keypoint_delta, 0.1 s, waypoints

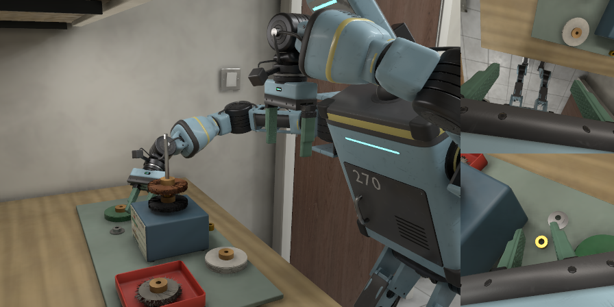R -259 440 1064, -26 65 -72, -94 0 34, 39. L 113 182 780, 0 100 0, -44 0 90, 110. Base. Camera 507, 0 25 97, 100 -1 0

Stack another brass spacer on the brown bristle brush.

R500503501500500500500499500 L501500500 B500500500
